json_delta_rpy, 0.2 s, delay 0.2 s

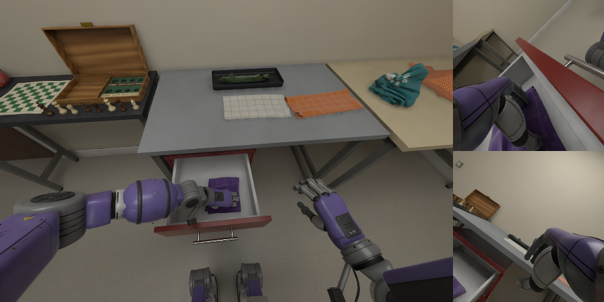R 287 -218 851, 66 14 -74, 73 15 67, 34, tips 15 22 125, 21 71 125, 4 72 125, -13 72 122. L 358 -10 590, 14 -3 -99, 0 100 -3, 70, tips 15 -4 124, 21 -89 125, 4 -89 125, -12 -89 121. Base. Head -5 55. Camera 171 -6 1260, 57 -5 -82, -9 -100 0

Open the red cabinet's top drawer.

{"left": {"position": {"x": 0.1, "y": 0.0, "z": -0.7}}}
